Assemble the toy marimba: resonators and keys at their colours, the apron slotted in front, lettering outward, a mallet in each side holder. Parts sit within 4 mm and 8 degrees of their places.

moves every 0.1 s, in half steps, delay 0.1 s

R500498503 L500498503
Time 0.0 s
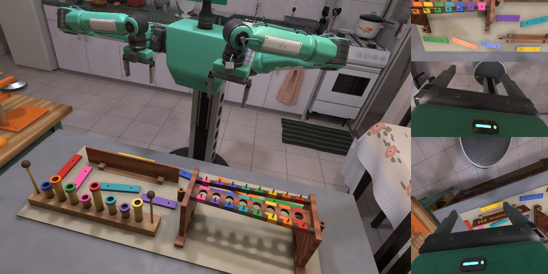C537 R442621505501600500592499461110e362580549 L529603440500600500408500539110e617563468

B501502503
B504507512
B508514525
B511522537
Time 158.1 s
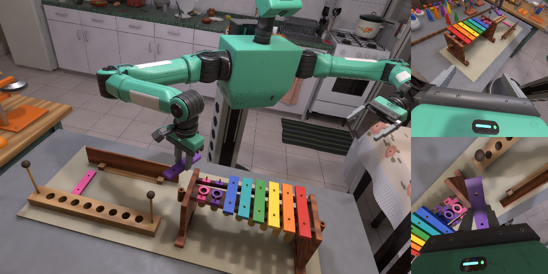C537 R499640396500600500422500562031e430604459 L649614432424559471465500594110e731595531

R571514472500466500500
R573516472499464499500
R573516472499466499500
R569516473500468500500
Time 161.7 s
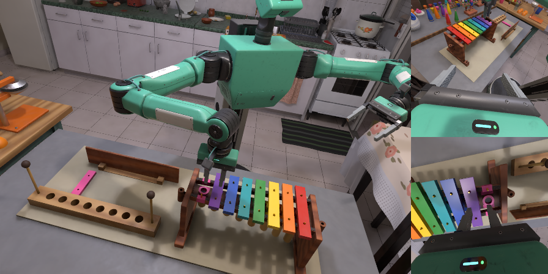C537 R519646387500600499402501522035e446606440 L649614432424559471465500594110e731595531

R398508533
R397518534
R398524533
R400528531
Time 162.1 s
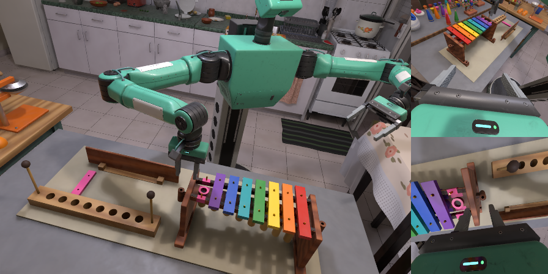C537 R497648394500600499402500521044e432606456 L649614432424559471465501594110e731595531

R401530532
R401532532501498501500
R401534532
R403534531
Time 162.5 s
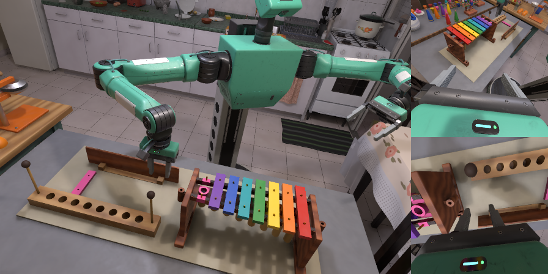C537 R475655400500600500402500520044e422604474 L649614432424559471465501594110e731595531

R404534532500500500500
R404536532
R403536531e484490560
R403536531500498500500e488494556
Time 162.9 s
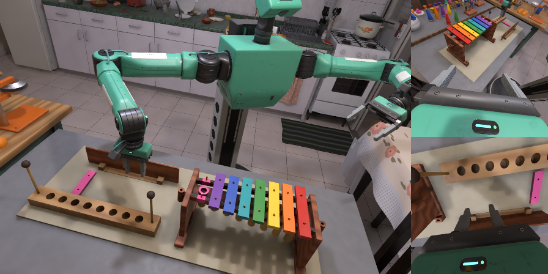C537 R453664407500600500402500520044e416601490 L649614432424559471465501594110e731595531

R403536531e490492553
R404538532
R405540531
R407540529
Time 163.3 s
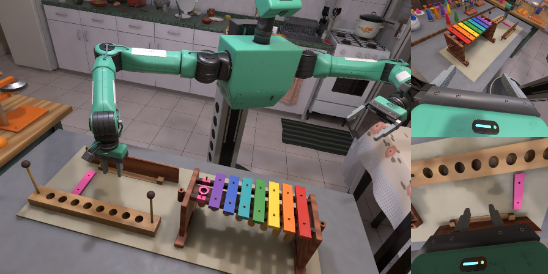C537 R431673414500600500402500519044e414599502 L649614432424559471465501594110e731595531

R405542531
R408546531e498500520
R412548529
R424552526500498500500
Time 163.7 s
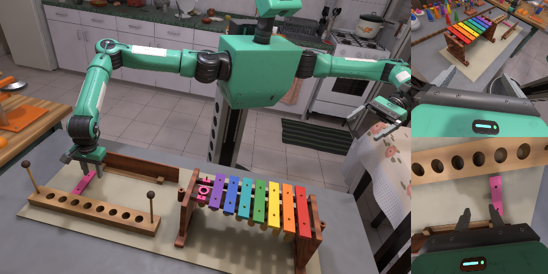C537 R410683421500600500402500519044e413598508 L649614432424559471465500594110e731595531

R442548520
R468536512
R489520506
R497506503
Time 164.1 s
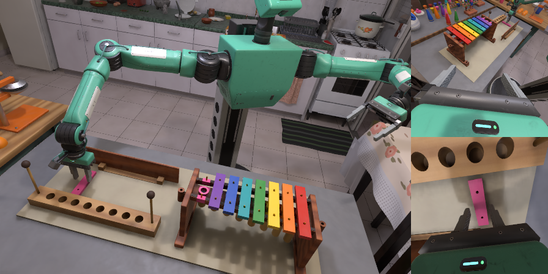C537 R399693424500600500402500518044e414598507 L649614432424559471465500594110e731595531

hold
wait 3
R503496503
R504496501
hold
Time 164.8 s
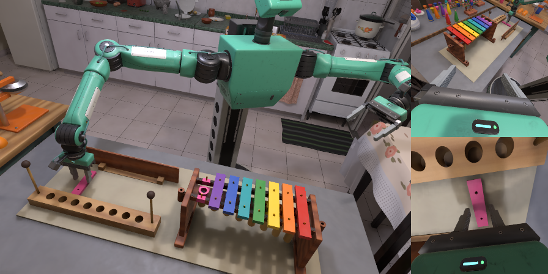C537 R399693424500600500402500518044e414598506 L649614432424559471465500594110e731595531

hold
hold
R500510503499500499500
R500522503
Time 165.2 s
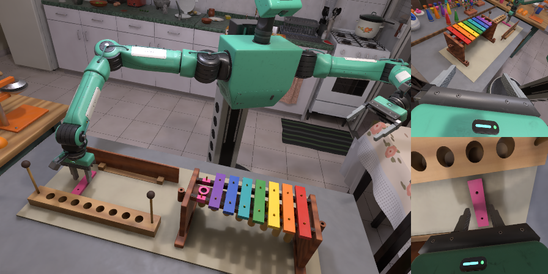C537 R399694424500600500402500518044e414598506 L649614432424559471465500594110e731595531

R500524503
R501520501
hold
R500500503
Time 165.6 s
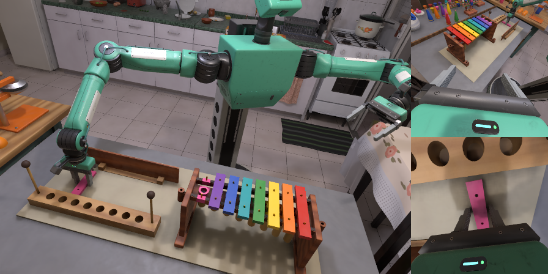C537 R399699424500600499402501518044e414598504 L649614432424559471465500594110e731595531

R500498503499500501480
hold
hold
hold
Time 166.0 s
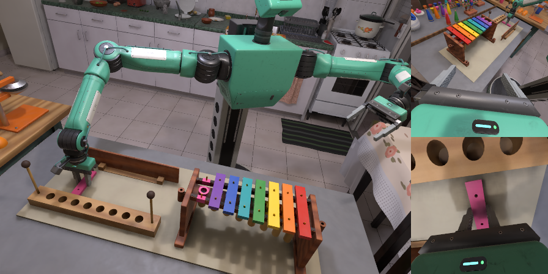C537 R399699424500600499402500518031e414598504 L649614432424559471465501594110e731595531

R500494503
R501476501
R504454501500500500504e498500520
R511426499e499496528
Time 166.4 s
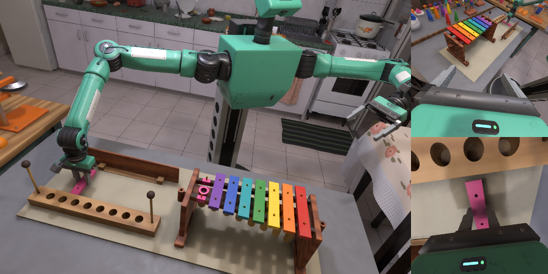C537 R399696424500600499402500518031e414598505 L649614432424559471465500594110e731595531

R520404496500502500500e499492528
R534398492e498496523
R546404487
R559414483
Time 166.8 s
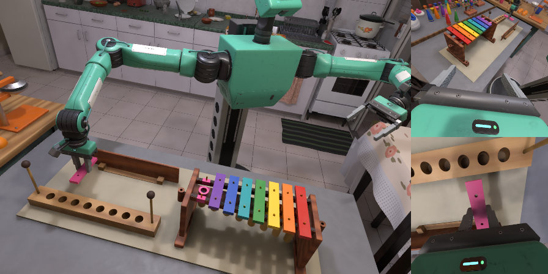C537 R405676422500600499402500519031e413597512 L649614432424559471465501594110e731595531

R568422481
R579432477500502500500
R586442475
R591450474
